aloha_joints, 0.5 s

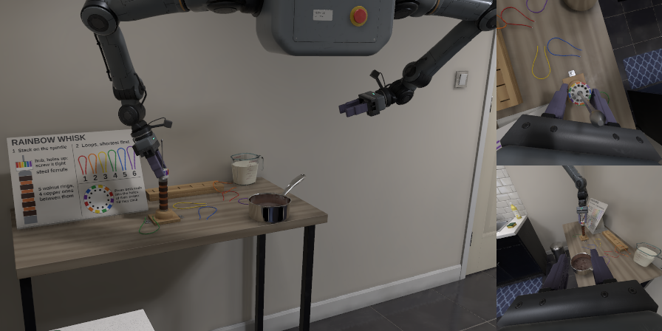R joints 64 88 -113 115 -10 47 -152, 288 -250 362, 7 96 -29, 100 -5 7, 43. L joints 78 60 -131 88 -34 20 -169, 364 370 169, -12 -39 -91, -95 30 0, 43. Torso joints 674. Base. Camera -1199 575 617, 92 -30 -26, -30 -95 2
[1.368, 1.049, -2.283, 1.529, -0.600, 0.350, -2.952, 0.46, 1.110, 1.539, -1.981, 2.013, -0.177, 0.821, -2.645, 0.45, 0.674, 0.000, 0.000, 0.000]

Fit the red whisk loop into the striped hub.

[1.412, 1.067, -2.294, 1.467, -0.647, 0.425, -3.007, 0.55, 1.110, 1.539, -1.981, 2.013, -0.177, 0.822, -2.644, 0.45, 0.674, 0.000, 0.000, 0.000]
